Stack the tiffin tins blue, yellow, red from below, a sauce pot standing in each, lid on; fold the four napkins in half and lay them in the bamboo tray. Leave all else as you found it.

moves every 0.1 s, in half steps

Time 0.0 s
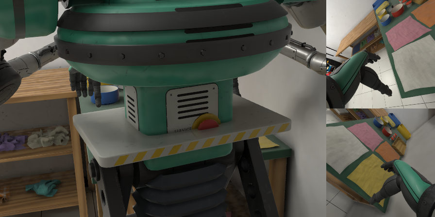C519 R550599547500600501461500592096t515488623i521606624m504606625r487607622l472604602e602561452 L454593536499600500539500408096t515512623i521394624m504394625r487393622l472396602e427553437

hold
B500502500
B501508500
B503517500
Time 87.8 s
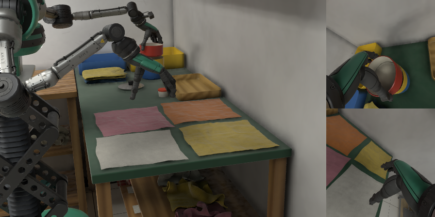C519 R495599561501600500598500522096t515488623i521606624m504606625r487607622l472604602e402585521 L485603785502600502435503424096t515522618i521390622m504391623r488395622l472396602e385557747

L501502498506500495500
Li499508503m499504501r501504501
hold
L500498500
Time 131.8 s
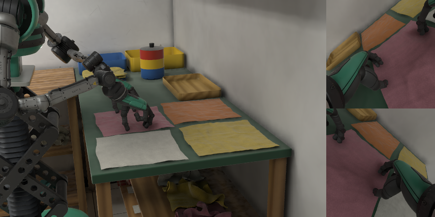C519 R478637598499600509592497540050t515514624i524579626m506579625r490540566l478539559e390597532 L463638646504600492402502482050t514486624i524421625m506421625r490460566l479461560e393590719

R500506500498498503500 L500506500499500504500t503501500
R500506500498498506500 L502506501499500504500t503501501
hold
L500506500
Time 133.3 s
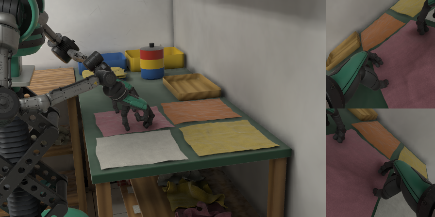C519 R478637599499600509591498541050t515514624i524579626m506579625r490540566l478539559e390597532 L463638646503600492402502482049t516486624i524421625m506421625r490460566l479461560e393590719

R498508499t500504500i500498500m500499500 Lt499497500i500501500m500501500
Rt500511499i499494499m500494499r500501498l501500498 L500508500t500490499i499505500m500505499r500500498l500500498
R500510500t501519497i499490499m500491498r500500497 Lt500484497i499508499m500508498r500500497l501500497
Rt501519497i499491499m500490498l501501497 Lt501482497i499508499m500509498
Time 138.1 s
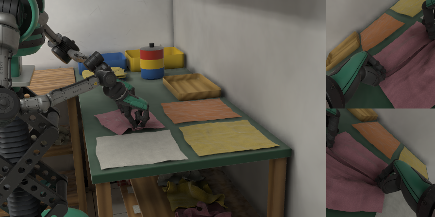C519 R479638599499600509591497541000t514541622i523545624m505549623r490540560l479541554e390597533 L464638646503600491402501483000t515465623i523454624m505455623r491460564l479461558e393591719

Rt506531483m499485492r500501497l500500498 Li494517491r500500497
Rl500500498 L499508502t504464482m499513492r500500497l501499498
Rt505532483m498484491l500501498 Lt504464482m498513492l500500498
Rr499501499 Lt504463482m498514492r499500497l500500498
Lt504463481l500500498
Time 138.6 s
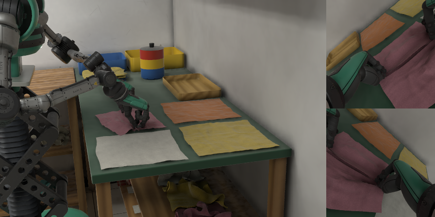C519 R479637599499600509591497541000t515542622i523544623m506549623r490541557l478541551e390597533 L464639646503600491402501482000t516464624i524454624m506457623r490460560l479460554e393591719

Rr500501499 L500508500m498514491r500499497l500499498
Rr500501499 Lt504463481l500499498
R500506497m498483491 Lr500499498l500499498
Rr500502499
R501508498 Lr499499499l500499499
hold
Lr500499499
Rt506532482 L502506501r500498499
hold
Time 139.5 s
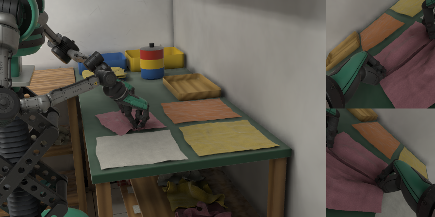C519 R479637599499600509591497541000t514542622i523544623m506549624r490543556l478541551e390597533 L464639646503600491402501483000t516464624i524453625m506458623r490457556l478458551e393591719

hold
L500508500
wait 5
R500502497 L502502501
R500496497 L502496501
R501488498m498483490 L500486500
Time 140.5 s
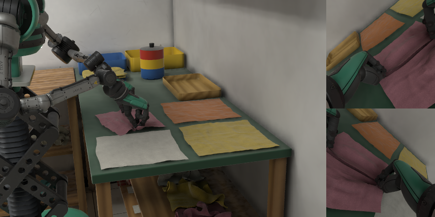C519 R479637599499600509591498541000t514542622i523544623m506549624r490543556l478541551e390597533 L464638646502600491402501483000t516463624i524453625m506458623r490457556l478458551e393591719

R500480500 L499476502
R500474500t506532482 L499472502
R500472500 L500474500
R500472500 L500474500
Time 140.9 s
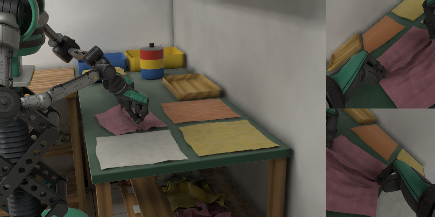C519 R479631599499600509591497541000t515546621i523545624m506546623r490543556l478541551e391596532 L464633646503600491402501482000t517463624i524453625m506458623r490457556l478458551e394590719

R500474500 L500474500
R500484500 L500482500
Ri495488493m498487491
hold
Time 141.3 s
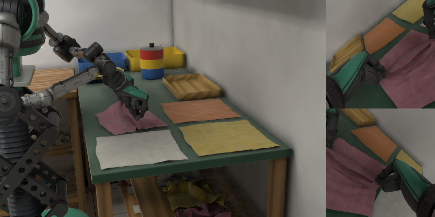C519 R479629599499600509591497541000t515546621i524546624m506546623r490543556l478541551e392596531 L464630646503600491402501482000t517463624i524453625m506458623r490457556l478458551e394589719

Rt505527485i495488493m499488492l500501499 L500500500
Rt503519490i497491495m498492495r499501498l500501498 L500504500
Rt502511495i499495498m498496498 L500510500
Rt500502498i499499500m498500500r499501498l500501498 L500520500
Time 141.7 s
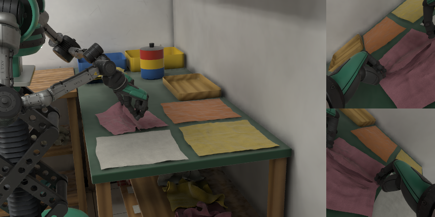C519 R479629599499600509591497541000t516547621i526547624m506547624r490544554l478543549e392596531 L464631646503600492402501482000t517463624i524453625m506458623r490457556l478458551e394589719

Rt499493501i499503502m497504502 L500526500
Rr500499501l500499502 L498526499
Rr500499504l501498504 L498524499
Rr500498505l501498504 L500520500
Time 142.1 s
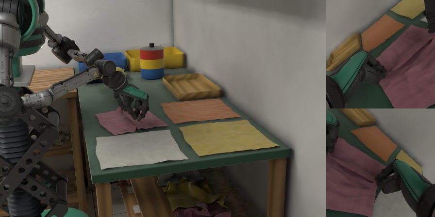C519 R479629599499600509591497541000t515540622i525549625m504550626r490543557l478541551e392596531 L464636646503600492402501483000t517463624i524453625m506458623r490457556l478458551e393591719

Rt501500499i500501500m500499499r500499504l501499504 L500514500
Rt502515493i498494497m500492495 L500510500
Rt504528486i495487494m499485491l501500501
Rt505527486i496488494m500487492r500501497l500501498
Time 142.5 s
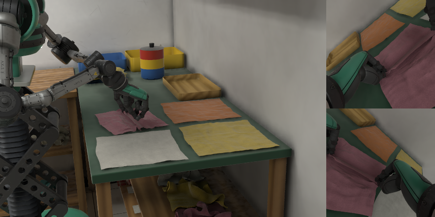C519 R479629599499600509591497541000t514544620i523546624m506547624r490542559l478541554e392596531 L464638646503600491402501483000t517462623i524453625m506458623r490457556l478458551e392591718

Rt504517492i499494497m499493496r500501497
Rt502508496i502498499m497497498
Rt502500499i505500500m499501500r500501498l500501498
Rt500492502i501504502m502504503r500501498 Lt502472486i495511494m499506495r500501501l500500501
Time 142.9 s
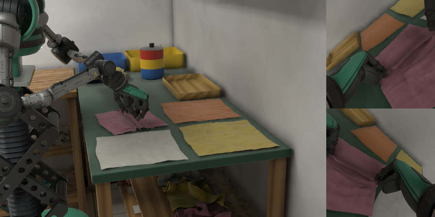C519 R479629599499600509591497541000t515545619i526549625m503548624r490543556l478542551e392596531 L464638646503600491402501483000t517462623i524453625m506458623r490457556l478458551e392591718

Rm502503502r500499500l501500500 Lt499496497i501491501m501484502r500501502l501501504
Rr500499502l501499502 Lt498521501i501471502m501468504r500504506l501502506
Rt501507498i498496499m500496498r500498504l501498503 Lt497529502i498467501m500466503r500502505l501502507
Rt503522491i497490495m500489493 Lt498529502i499477500m499475501r500501504
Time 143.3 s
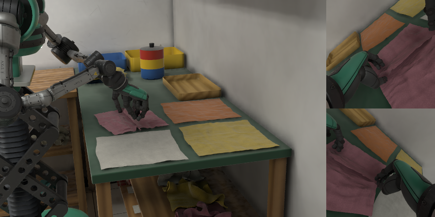C519 R479629599499600509591497541000t515542621i525549625m505549625r490542559l478541553e392596531 L464638646503600492402501482041t515482625i525424627m506427626r490460562l479461558e392591718

Rt505532483i495484491m499484489r500500501 Lt499514500i498487499m499483499r500500502
Rt503524488i495489494m500488492r500501497l500501498 Li499495499m500492500r500500502
Rt501512494i497493497m500494496r500501497 Lm501497500r500500502
Rt500504497i501494498m499498499 Lr500500502
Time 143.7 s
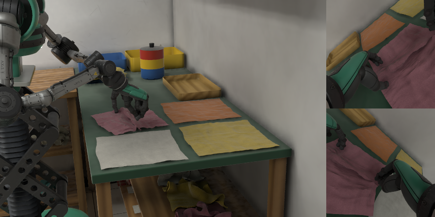C519 R479629599499600509591497541000t515549619i525548625m504546623r490542557l478541552e392596531 L464638646503600492402501482059t515490624i524417625m506416625r490460564l479461559e392591718

Rt498495501i500500501m500502502r500501498l500501498 Lt500499500m500501500r500500502
Rt499490503i500503501m501504503r500501498
Rr499500500l501500500 L500502500
Rt498493502r500499503l501499503
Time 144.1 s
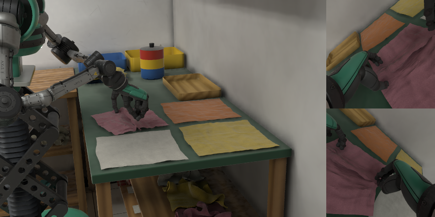C519 R479629599499600509591497541000t515542621i526551626m505548625r490543556l478542550e392596531 L464638646503600492402501482057t515489624i524417625m506417625r490460566l479461559e392591718

Rr500499504 L498504499
Rt499507498i498495499m500497498r500499503l501499503
Rt499493502i500501501m501502501r500499504l501499504
Rt499494502i500501501m501502501r500498507l500498506
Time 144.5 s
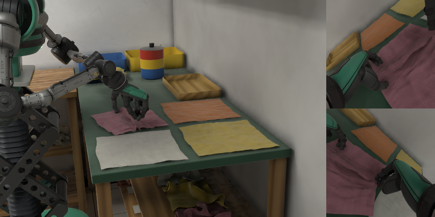C519 R479629599499600509591497541000t514539622i525551626m505550625r490541561l479540555e392596531 L464638646503600492402501482057t514489624i524417625m506416625r490460566l479461559e392591718

Rt499495502 L500504500t501500500
Rt500499501i499500500 Lm501501500
hold
Rt501501501
Rt501502501
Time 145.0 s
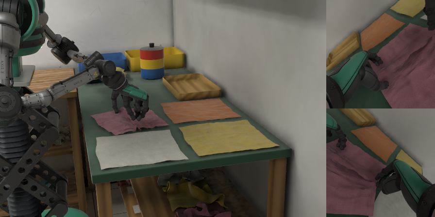C519 R479629599499600509591497541000t514536624i524551626m506551626r490540566l478539559e392596532 L464638646503600492402501482057t515489624i524417625m507417625r490460566l479461559e392591718

hold
Rt501504500m501500499
Rt501504500i500499499
Rt501504500 L498496499m499501501
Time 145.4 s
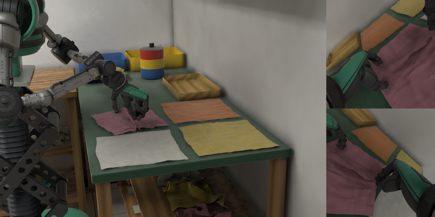C519 R479629599499600509591497541000t515540624i524550625m506551625r490540566l478539559e392596532 L464638646503600492402501482057t515489624i524417625m507417625r490460566l479461559e392591718

Rt500504500 L497484500
Rt502512496i498494498m499493497r500500499l501500499 L500472500
Rt503525488i496487495m498486493r500500497l501501498 L500464500m500500499
Rt503525487i496487494l501501497 L500466500
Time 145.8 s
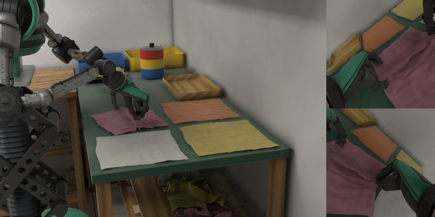C519 R479629599499600509591497541000t516544623i524549625m507549625r490540564l479539558e392596531 L463633645503600491402501482057t515489624i524417625m506418625r490460566l479461559e393591719

Rt502515493i497492496m499492495r500500497 L500474500
Rt500506497i498496498m498497498r500500497l501500498 L500486500m500499500
Rt500499500i499500500m498501500r500500497l500500498 L500494500
Rr500500497l500500498
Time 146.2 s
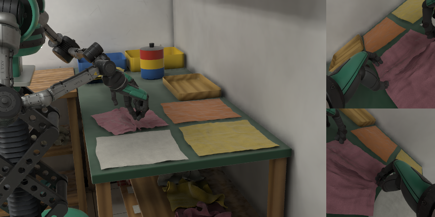C519 R479629599499600509591497541000t515542623i524551625m506550625r490540560l479540555e392596531 L464630646503600492402501483057t515489624i524417625m506417625r490460566l479461559e394590719

Rt500500499i500499500r500501498l500501498
Rl500501499
Lt500501500i500498500
Rm500499500r500501501l500500501 Lt500507501i499492501m500495501r500501506l500501503
Rt501502500 Lt500515500i498484500m499487501r499498529l502504516
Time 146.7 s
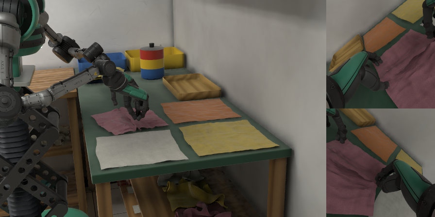C519 R479629599499600509591497541000t515541623i524550625m506550625r490541560l478541554e392596531 L464630646503600492402501482065t515493625i523411626m506414626r490461570l479461561e394590719

Lt500519499i497484500m498481501r495465553l498486541
Lt500516498i498486498m498482499r497442548l493452545
Ri499498499 Lr499442525l490436526
Lr501468505l495449502
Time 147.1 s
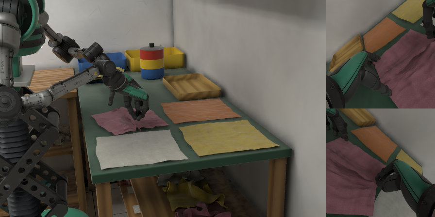C519 R479629599499600509591497541000t516541623i524550625m506550625r490541560l478541554e392596531 L464630646503600492402501482096t515512623i521395624m504394625r487405623l471410609e394590719

Lr501485498l500480495
Rm500499499 Lr500491498l501492496
Rt501499500i500503501m501500500
Rt500486503i503517504m501506502r500496506l501499501
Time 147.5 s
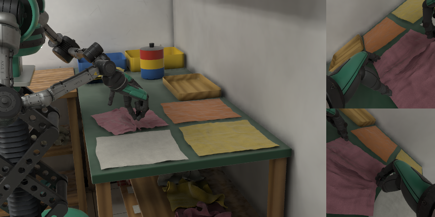C519 R479629599499600509591497541000t516541623i524552626m506550625r490541560l478541554e392596531 L464630646503600492402501482096t515512623i521395624m504394625r488393621l472397603e394590719

Rt500471504i501537503m501527505r499498530l503495518 Ll500498499
Rt500454500i498546499m499546503r497530557l500508544
Rt500461498i496533497m498544499r495562553l495543551
Ri496522495m497528496r498565529l490563531
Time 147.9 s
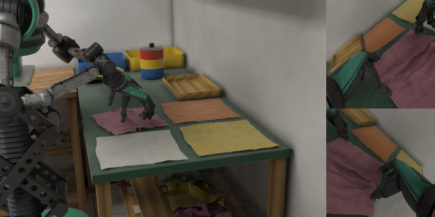C519 R479629599499600509591497541087t516495625i523598627m506596628r487579622l477562607e392596531 L464630646503600492402501482096t515512623i521395624m504394625r488393621l472395602e394590719

Rt499488497i498511497m498511497l493555504
Rm499507498r501515498l497528493
Rr501505499l500510495
Rr500503500l501504498
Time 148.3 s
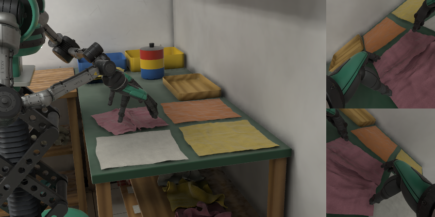C519 R479629599499600509591497541096t515488623i521606624m504605625r488606622l472602603e392596531 L464630646503600492402501482096t515512623i521395624m504394625r488393621l472395602e394590719

hold
hold
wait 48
Rt500509501i500492501m500496500r500496500l500497502 Lt500492501i500504501m500505500r500505500l500503502
Rt500514501i500487501m500490500r500490500l500493504 Lt500486501i500509501m500510500r500510500l500507504
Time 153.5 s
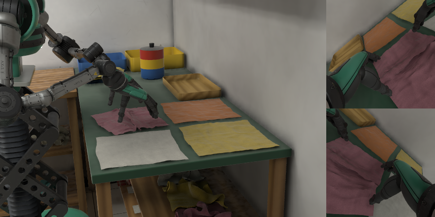C519 R479629599499600509591497541096t515489623i521604625m504605625r487606622l472604602e392596531 L464630646503600492402501482096t515511623i521396625m504395625r488394621l472396602e394590719

R499500502498498499500t500516501i500485501m500488500r500489500l500491505 L498500499t500486501i500512500m500513500r500513500l500509505
Rt500513500i500488500m500488500r500489500l500491504 L497500498502498501500t500494500i500508499m500512500r500512500l501509504
R499500502497498500500t500513500i500488500m500488500r500489500l500490504 Lt500496500i500502499m500505500r500506500l500504502
R498500503t500513500i500488500m500488500r500489500l500492502 L497500498i500501500r500503500l500503501
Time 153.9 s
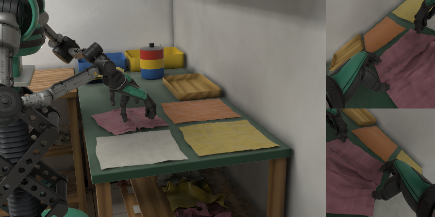C519 R479629599499600508591498542065t515508624i521586625m504590625r487592622l472592608e393596531 L463630645502600492402501482074t515498624i521408625m504409625r488409621l472406607e394590718

R498500503500498500500t500507500i500494500m500488500r500489500l500489501 L497500498503500500500i500503500m500501500l500502501
R498500503500498500500t500504500i500495500m500494500r500489500l500490500 Li500503500
R499500502498498499500t500503500i500497500m500495500r500495500l500496500 L498500499
R500500503498498499500t500502500m500499500r500496500l500497500 L497500500502498501500
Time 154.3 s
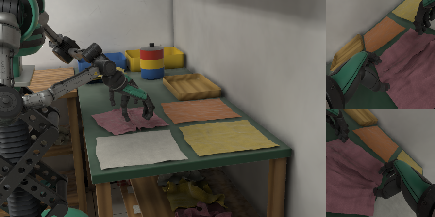C519 R478629600499600507590498543048t515516624i521578625m504579625r487579622l472580609e393596532 L463630645502600493402501482071t515496624i521410625m504410625r488409621l472408608e394591718

R500500503497498500500t501513498i500493499m500496499 L496500499
R499500502t500501500i500499500m500499500
R499500502500498500500t501509499i500494500m500496500 L497500498
R499500502500498500500t500494501i500503500m500500501 L497500498503498500500
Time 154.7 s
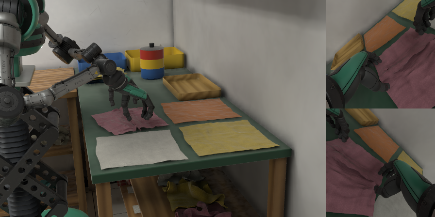C519 R478629600499600506590499544038t515522624i521574625m504576625r487577622l472579609e394596532 L462630645502600494402501481071t515496624i521410625m504410625r488409621l472408608e394591717

R499502502498498499500t500495501
R499502502497498500500i500504500m500501500 L498500499
R499500502497498500500 L497500500502500501500
R499500502498498499500 L496500499
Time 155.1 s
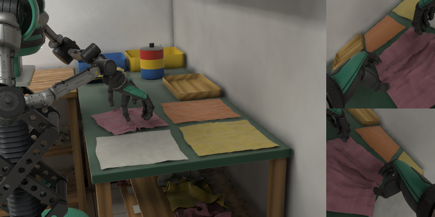C519 R478630600499600504589499545044t515518625i521576625m504576625r487577622l472579609e394596532 L461630645502600496402501480071t515496624i521410625m504410625r488409621l472408608e395591717

R499500502498498499500 L497500498502498501500
R499500502
R499500502500498500500
L500500500
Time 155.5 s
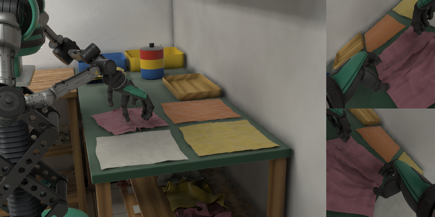C519 R478630601499600504588499547044t515517625i521576625m504576625r487577622l472579609e394596532 L461631644501600496402501479071t515496624i521410625m504410625r488409621l472408608e395591716

R500504500 L500504500
R500510500 L500510500
R500518500 L498518499
R500522500 L498524499
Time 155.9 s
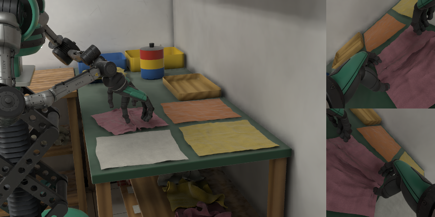C519 R478632601499600504588499547044t515517625i521576625m504576625r487577622l472579609e394596532 L461633644501600496402501479071t515496624i521410625m504410625r488409621l472408608e394592716

R500522500 L500522500
R500520500 L500520500e500498503
R500516500 L500514500
R498510499 L500510503
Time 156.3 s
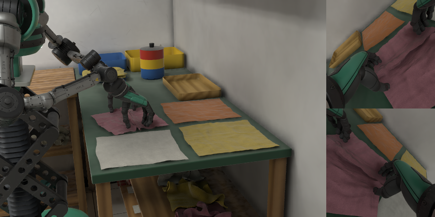C519 R478636601499600504588499547044t515517625i521576625m504576625r487577622l472579609e393596532 L461637644501600496402501479071t515496624i521410625m504410625r488409621l472408608e394592716

hold
R500500500 L500502500
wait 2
R500500500
R499502502 L500502500
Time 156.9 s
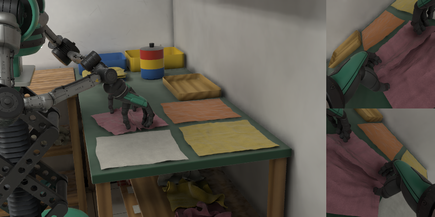C519 R478637601499600504588499547044t515517625i521576625m504576625r487577622l472579609e393596532 L461638644501600496402501479071t515496624i521410625m504410625r488409621l472408608e394592716

R499506502 L500504500
R500508500 L498506499
R500506500 L498506499
R498508499 L498508499
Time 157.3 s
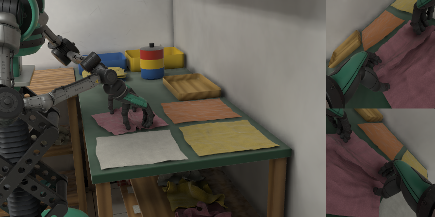C519 R478637601499600504588499547044t515517625i521576625m504576625r487577622l472579609e393596533 L461638644502600496402501479071t515496624i521410625m504410625r488409621l472408608e393592716

L500508500
hold
Lm500501501
hold
R501506498
hold
Rt500500499
hold
R498506499m499501501 Lm501500501
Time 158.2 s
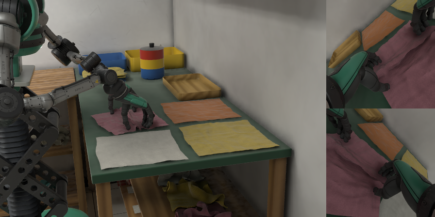C519 R478637601499600504588499547044t515517624i521576625m504576625r487577622l472579609e393596533 L461638644502600497402501479071t515497624i521410625m504410625r488409621l472408608e393592716

Rt500497500i500503500m499504501r500503500l500503500 Lt500501501i500498500m501498501r500498500l500498499
R497506498t500491500i500509500m499511501r500508500l500509500 L500506500t500508500i500492500m501491501r500493500l500494497
R496506495t500486500i500514500m500519500r500513500l500513499 L503506500t500514499i500488500m501484500r500491500l500492497
R496508495t500480500i500517500m500527499r500516500l500514497 L504508501t500516498m501482500r500491500l500493497
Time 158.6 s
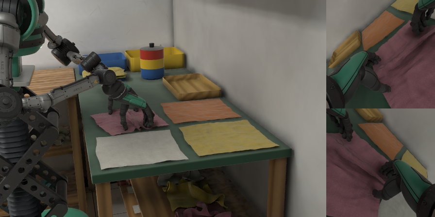C519 R477637601500600504588498547064t515508624i521588625m504586625r487587622l472590609e392596532 L461638644502600497402501479090t515506624i521400625m505403626r488402621l473403606e394592715

R495508497t500476499i500517500m500532498r500515499l500513495 L508506503t500508498i500496500m501483499r500494500l499493497
R495506497t500473495i500515499m500531496r500513499l501510495 L508506503t500500501i500499500m500488499
R493506495t501479494m501522496r500509500l500508496 L508506503
R493504495t501488494i500504499m501503500r500506500l500505497 L506504502t500497501m499497500
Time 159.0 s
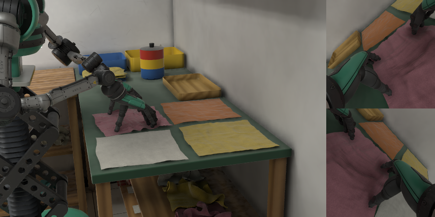C519 R476638600499600504588499547096t516480620i521605624m504622621r487604622l472602604e391596532 L463639644502600496402501479096t515511623i521398625m505392625r488397621l472399604e394592715

R493504495t500502501i500502499m500489503r500504500 L508506503i500503501m499499500r500502500l500501500
R495504497t500507504m500486504 L508506503t500490503i500507502m499505501r500506500l500503502
R495504497t500508504m500490503 L507506505t500484504i500510502m500507501
R495506497t500505502m500491502 Lt500486503i500507501
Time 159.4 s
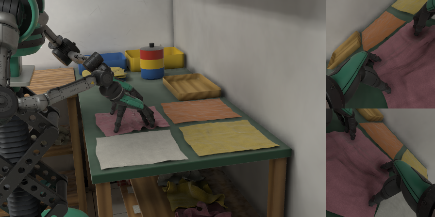C519 R475638599500600504588498547096t516485622i521603625m504612624r487606622l473602603e390595531 L464638645502600496402501479090t515505625i521405627m504395625r488403621l472403606e394592715

R493508495t499504501i500504499m500490502 Lt501490502
R493508495t499504501m500490502 Lt501495501i500500499
R492508494m500490502 Lt500497500i500499499r500501500l500501500
R492508494t499503501i499500500m500490502 Lt500499500i500498499m499502500
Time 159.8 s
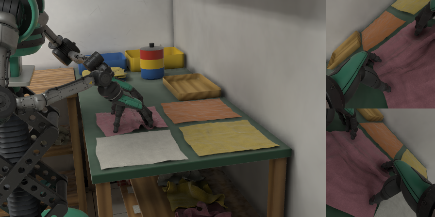C519 R474638599500600504588498547096t515488623i521607624m504609625r487606622l473602603e388595530 L464638645502600496402501479087t515504625i521406626m505396625r488404621l472403606e394592715

R492508494i500499500m500490502 L502506501t500499500r500502500l500501501
R492510494m500490502 L500506503t500499500m499503500
R492510494 L500506503t501500500i500499500l500501501
R492510494t499498499 Lr500501500
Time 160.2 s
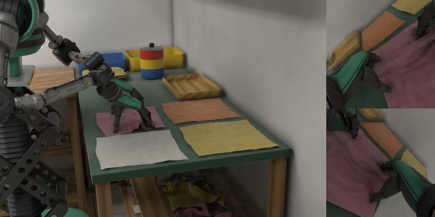C519 R473638598500600504588498547096t515491624i521606624m504606625r487606622l473602603e388594529 L464638645502600496402501479089t515505625i521404626m504397625r488405621l472404607e395592715

R491508496
R492508494t499496498 Lt500501500
L499508502
R497508498t500497499
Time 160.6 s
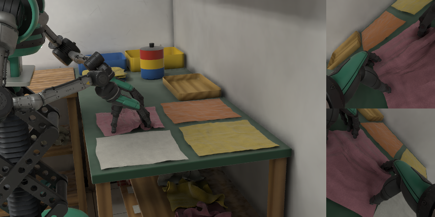C519 R472638598501600504588497547096t514488622i521606624m504606625r487606622l472603603e387594529 L464638645502600496402501479090t515505625i521404626m504397625r488406621l472405607e395592715

hold
Rt501500500m499493501 Lm500501501
Rt500501501
hold
hold
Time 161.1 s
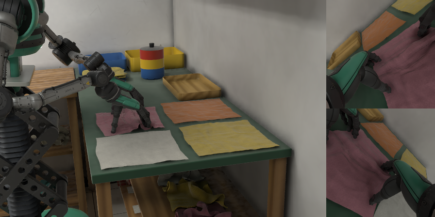C519 R472638598501600504588497547096t515488623i521606624m504606625r487606622l472603603e386594529 L464638645502600496402501479089t515505625i521404626m505397625r488406621l472405607e395592715

hold
hold
R498506499497500505500m500494501
R500504497495500511500 L499506502
R501502498492500514500
